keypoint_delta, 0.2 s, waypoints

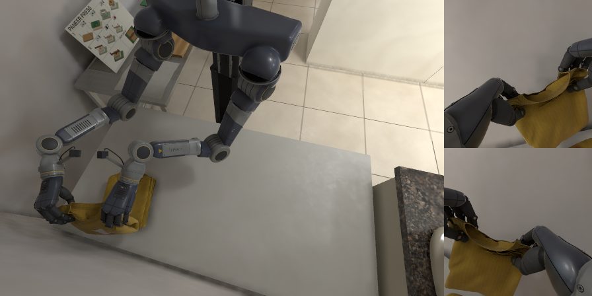R -501 670 92, 31 80 -52, -6 -53 -85, 4, tips 16 37 123, 21 56 125, 4 56 125, -12 51 122, -28 52 109. L -370 671 84, -38 80 -47, 6 53 85, 6, tips 16 -36 124, 22 -57 126, 4 -57 126, -12 -51 122, -27 -52 109. Base. Camera 943, -2 90 44, 100 3 0

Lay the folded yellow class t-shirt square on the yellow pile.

R490508491502498499504503506t500514495i499490496m501497498r500499500l500500500 L490508498503496491505503502t502482494i499511496m500506497r500500500l500500500 B500500500
